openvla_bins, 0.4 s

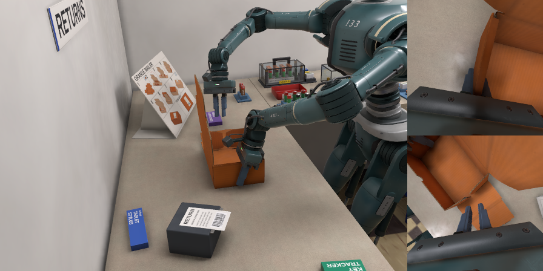R 62 -82 1453, 3 99 11, -94 -1 35, 16. L 114 141 1235, -24 89 39, -13 -43 90, 9. Base. Camera 681, -8 -90 -43

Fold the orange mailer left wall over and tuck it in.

123 119 162 146 183 142 36 129 134 126 128 128 128 16 128 128 128
